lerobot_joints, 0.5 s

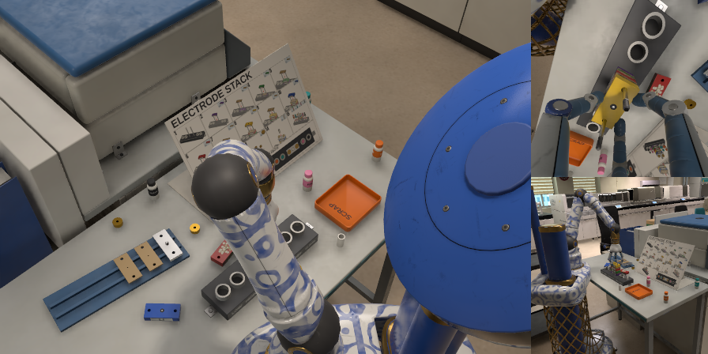R joints 20 24 -64 133 32 42 -58, 127 -307 962, -1 2 -100, 64 -77 -2, 44, tips 0 -33 147, 24 14 146, -25 15 145. Torso joints 575. Base. Camera 173 466 2111, -5 -64 -77, -100 8 0
{"j1.pos": 20.4, "j2.pos": 23.5, "j3.pos": -64.3, "j4.pos": 133.3, "j5.pos": 31.6, "j6.pos": 41.8, "j7.pos": -57.8, "grip.pos": 31, "thumb_x.pos": 0.0, "thumb_y.pos": -33.2, "thumb_z.pos": 146.8, "index_x.pos": 23.7, "index_y.pos": 14.5, "index_z.pos": 145.5, "middle_x.pos": -25.0, "middle_y.pos": 15.1, "middle_z.pos": 145.4, "t1.pos": 574.8, "forward.pos": 0.0, "left.pos": 0.0, "turn_left.pos": 0.0}

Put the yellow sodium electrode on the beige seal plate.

{"j1.pos": 20.9, "j2.pos": 23.8, "j3.pos": -63.7, "j4.pos": 133.6, "j5.pos": 32.2, "j6.pos": 41.2, "j7.pos": -58.2, "grip.pos": 36, "thumb_x.pos": 0.0, "thumb_y.pos": -36.0, "thumb_z.pos": 147.2, "index_x.pos": 27.1, "index_y.pos": 16.5, "index_z.pos": 145.7, "middle_x.pos": -28.3, "middle_y.pos": 17.2, "middle_z.pos": 145.6, "t1.pos": 574.8, "forward.pos": 0.0, "left.pos": 0.0, "turn_left.pos": 0.0}
